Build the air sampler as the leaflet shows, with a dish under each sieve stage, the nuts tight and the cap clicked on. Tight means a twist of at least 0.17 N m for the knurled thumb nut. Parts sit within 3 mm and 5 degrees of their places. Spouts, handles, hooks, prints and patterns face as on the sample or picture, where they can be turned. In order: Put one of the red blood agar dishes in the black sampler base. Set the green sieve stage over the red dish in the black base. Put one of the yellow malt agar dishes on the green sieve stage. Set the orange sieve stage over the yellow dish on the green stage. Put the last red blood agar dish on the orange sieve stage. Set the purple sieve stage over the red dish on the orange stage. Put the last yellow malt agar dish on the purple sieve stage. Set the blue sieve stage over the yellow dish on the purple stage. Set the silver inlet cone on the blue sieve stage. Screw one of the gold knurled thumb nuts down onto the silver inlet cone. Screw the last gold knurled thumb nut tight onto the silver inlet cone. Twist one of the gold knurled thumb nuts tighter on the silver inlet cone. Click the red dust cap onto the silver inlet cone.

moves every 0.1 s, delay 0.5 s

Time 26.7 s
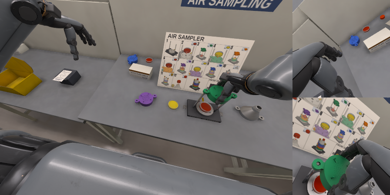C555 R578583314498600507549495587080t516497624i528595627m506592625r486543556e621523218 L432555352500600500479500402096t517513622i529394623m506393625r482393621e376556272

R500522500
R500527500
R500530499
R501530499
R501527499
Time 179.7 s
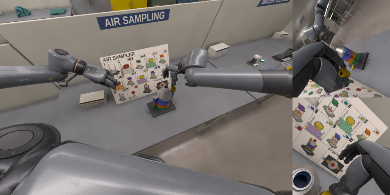C555 R535604353500600500464500593063t517508624i527588625m506588625r487541567e610536272 L454595335539590520411532531018t517472623i525436624m506439624r486457556e378525264

R506500497t501501500
Rt500501500 Lt500489497m500505498
hold
hold
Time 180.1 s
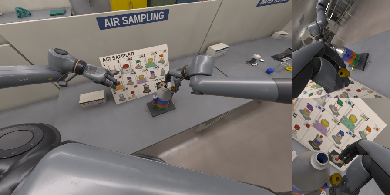C555 R534603343500600500464500593067t516504623i527588625m506588625r487541567e614536267 L454595335539590521410532531018t517472623i525436624m506439624r486457556e378525265

hold
Rt500501500
R493494504
R480485513
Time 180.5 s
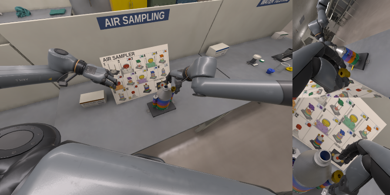C555 R536603341500600500464500593066t517505623i527588625m506588625r487541567e616536265 L454595335539590520411532531018t517472623i525436624m506439624r486457556e378525265

R475489522
R482506529e480504527
R500515525
R520509513
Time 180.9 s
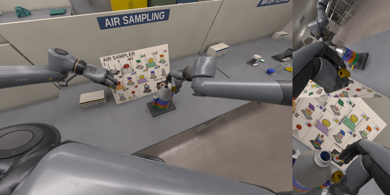C555 R535603342500600500464500593066t517505623i527587625m506588625r487541567e616536265 L454595335539590520411532531018t517472623i525436624m506439624r486457556e379525265

R530503496
R528500480
R511500473
R488501473t501494500
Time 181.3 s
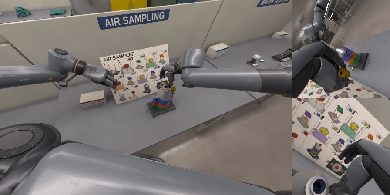C555 R528602351500600499464501593065t517506623i527588625m506588625r487541567e610536274 L454595335539590521411532531018t517472623i525436624m506439624r486457556e379525265

R482500480t502495500
R494499488
R505499494
Rt500501500
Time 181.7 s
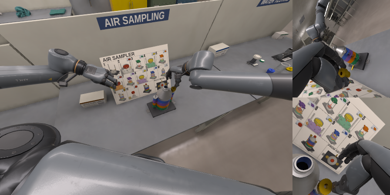C555 R538604349500600500464500593061t516510623i527587625m506588625r487541567e613536269 L454595335539590520410532531018t517472623i525436624m506439624r486457556e378525265

R503500499t500502500
hold
hold
R500492500e500492498 L505501505500497500500
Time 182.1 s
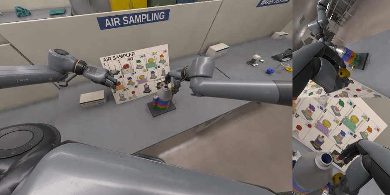C555 R535604342500600500464500593067t517504623i527588625m506588625r487541567e616537266 L454595335539590520411532531018t517472623i525436624m506439624r486457556e379525265

R504485499 L514502510500494499500
R515481498500501500500 L524504515500490499500
R528481497500503500500 L532505520499487499500
R540485495500503500500 L539506524500484498500
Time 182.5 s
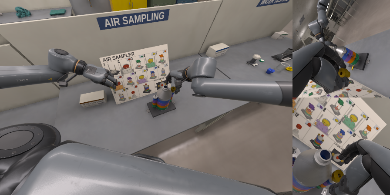C555 R536604341500600500464500593065t517506623i527588625m506588625r487541567e616536265 L454595335539590520410532531018t517472623i525436624m506439624r486457556e378525265

R548490494500503500500 L543507528500482498500
R552492494500504500500 L543507529500481498500
R552493494500504500500 L542506528500480498500
R552493494500504500500 L536504523500480499500
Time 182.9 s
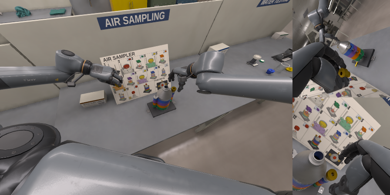C555 R540597341500600500465500594065t517506623i527588625m506588625r487541567e617533261 L462597340537590524408533521018t517472623i525436624m506439624r486457556e379527268

R552493494499504500500 L529501516499481500500t499490498
R552493493499504500500 L521496508498481501500
R551494493500504500500 L513494503497482502500e514474513
R548494494500504499500 L506493499496482503500e511476507
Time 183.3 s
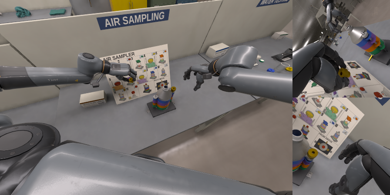C555 R561593338500600500470500596065t517506623i527588625m506588625r487541567e622529246 L479600353532589533406535496018t517472623i525436624m506439624r486457556e381534280

R544494494500504499500 L503494497494482504500
R537494496500503500500 L502493497494482503500
R530496497500503500500 L503494497494482502500t501489497
R522497498 L503494497494482502500
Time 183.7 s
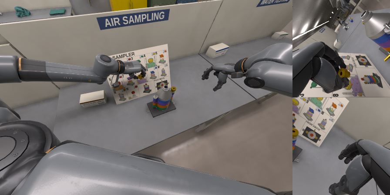C555 R583590335499600500476500597065t517506623i527587625m506588625r487541567e623526230 L490600359521590538411534469019t516472623i525436624m506439624r486457556e387533291

R515498498 L503493498494482502500
R507499499 L504493498494482501500
R502499499 L504493497494482500500
L503493498494482500500
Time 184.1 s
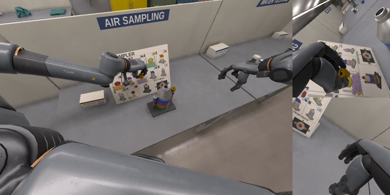C555 R601588333499600500481500598065t517506623i527588625m506588625r487541567e623525223 L491597358507594533422526443019t515472623i525436624m506439624r486457556e392524295

L503493498494482500500
L503493498494482499500e517487508
L503492498494482498500t502489498
L503493498494482498500
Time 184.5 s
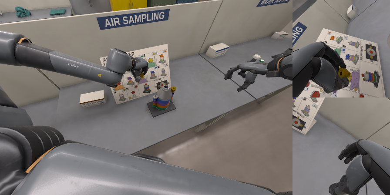C555 R607587333500600500482500598065t517506623i527588625m506588625r487541567e622525220 L492595357497597525440518422018t516472623i525436624m506439624r486457556e398519299

L503494498494482498500
L503493498494482498500
L503494496495482498500
L507495491496482500500e522489507
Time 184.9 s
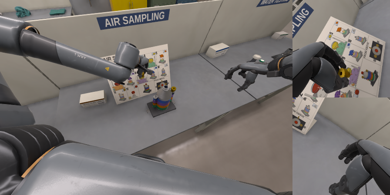C555 R607587333500600500482500598065t517506623i527588625m506588625r487541567e622525220 L493592356493599514464511407018t516472623i525436624m506439624r486457556e404514302

R500500500 L511496485497482503500e530487509
R500500500500501500500 L516499479498482506500e539487512
L520501475499483508500
L522501472498484510500
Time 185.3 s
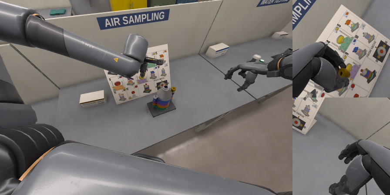C555 R607587333500600500482500598065t517506623i527588625m506588625r487541567e622525220 L495589354494600503491502400018t516472624i525436624m506439624r486457556e411511305

L522502472497485511500
L521503473497485510500e553492501
L519505475497486509500e549495498
L516509479497489507500e539503501
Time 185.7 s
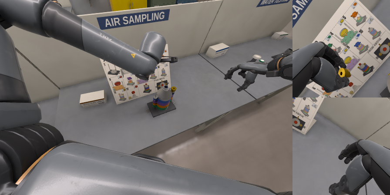C555 R607587333500600500483500599065t517506623i527588625m506588625r487541567e622525220 L500589347488599497519499402018t517472624i525436624m506439624r486457556e423506309

L512515484497492505500e529509503
L506517492498495503500
L501515498i500505499m500505499
L499508500
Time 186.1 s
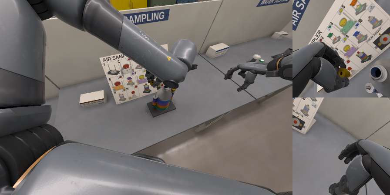C555 R607587333500600500483500599065t517506623i527588625m506588625r487541567e622525220 L508590335475596489541500409018t517472624i525436624m506439624r486457556e445503312

hold
hold
hold
L500500500
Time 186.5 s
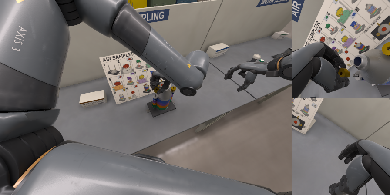C555 R606587333500600500483500599065t517506623i527588625m506588625r487541567e622525220 L512596329470594483550501414018t517472624i525436624m506439624r486457556e459505312

L500502500
R500500500 L499505500
L499506500
L499505500
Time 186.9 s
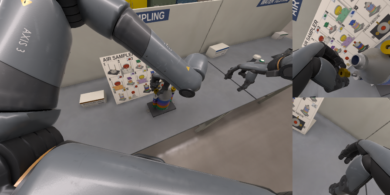C555 R607587333500600500483500599065t517506623i527588625m506588625r487541567e622525221 L512597329470594483550501414018t517472624i525436625m506438625r486457556e460506313

L499505500
L500506499
L500506499
L500505500
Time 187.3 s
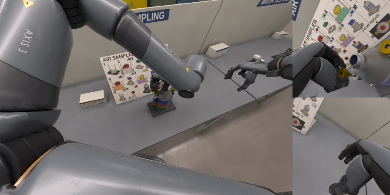C555 R607587333500600500483500599065t517506623i527588625m506588625r487541567e622525220 L512598329470594483550501414018t517472624i525436625m506438625r486457556e460507313

L500505500
L500505500
L500505500
L500504500500504500500
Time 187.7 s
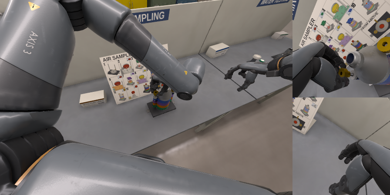C555 R607587333500600500483500599065t517506623i527588625m506588625r487541567e622525220 L512601328470594483550500413018t517472624i525435625m506438625r486457556e460508314

L500500500500500500500
hold
L500500500
hold
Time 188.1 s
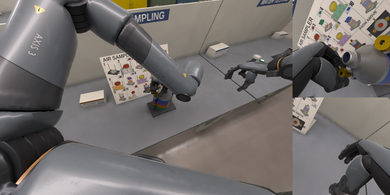C555 R607587333500600500483500599065t517506623i527588625m506588625r487541567e622525220 L512603328470594483550501414018t517472624i525435625m506438625r486457556e461509314

hold
hold
L500500499500507500500
L500500499500513500500
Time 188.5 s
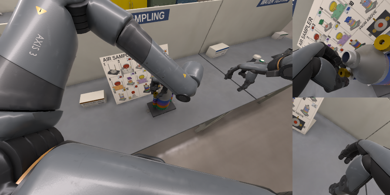C555 R607587333500600500483500599065t517506623i527588625m506588625r487541567e622525220 L512603329470594483550501414018t516472624i525436625m506438625r486457556e461510314

L500500499500510500500
hold
hold
L499500501501500497500t501493498i500504499m500504498
L498500502503501494500t500498499i500501499m500502499
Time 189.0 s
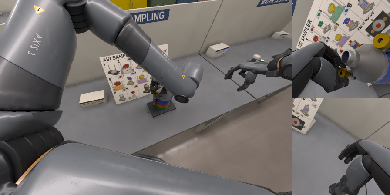C555 R607587333500600500483500599065t517506623i527588625m506588625r487541567e622525220 L512603328469594485544501410018t517472624i525435625m506438625r486457556e460509314

L498499503503501493500t500501500i500499500m500499500
L498499503503501492500i500498500m500498500
L498500503503501492500t501500500i500497501m500497501
L497500503503500493500t500500499i500497500m500497500
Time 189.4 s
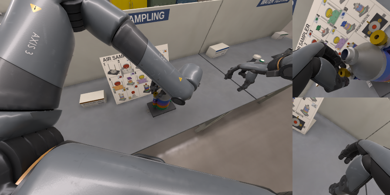C555 R607587333500600500483500599065t517506623i527588625m506588625r487541567e622525220 L512603328468594487539501408018t517472624i525435625m506438625r486457556e459509314

L497500504503500493500t501503499i501494500m500493500r500501502
L497500503503501493500t501507499i501490500m500487499r500501505
L497500503503501493500t501513499i501486500m500483499r500501505
L498500503503500492500t501519499i502484500m500482500r500501505
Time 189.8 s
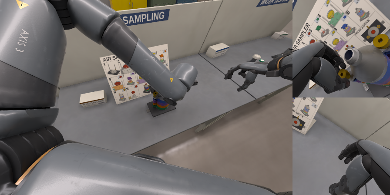C555 R607587333500600500483500599065t517506623i527588625m506588625r487541567e622525221 L512603329479597492537500407023t516476624i525434625m506438625r486457556e454508315

L498500502503500493500t500514500r500501505e489497498
L497500501502501493500t500505500m500493500r500501504
L491500502t499498501r500501503
L484501505
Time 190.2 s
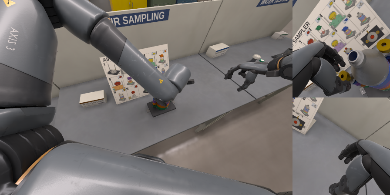C555 R607587333500600500483500599065t517506623i527588625m506588625r487541567e622525221 L511603331489599496536501407039t517483623i526426625m506428625r487458560e448507315

L481501515
L484500524t500499500
L500500526
L519498522t503495500e517502504
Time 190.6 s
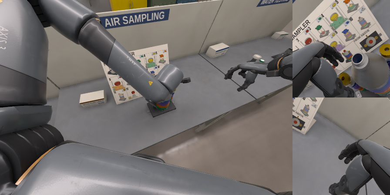C555 R607587333500600500483500599065t517506623i527588625m506588625r487541567e622525220 L510603331500600500535500406068t517497623i527413625m506413625r487459565e443507314

L527489508e521496501
L527483490t507501500e518492498
L518496475e516496500
L506511471t501502500e515501502
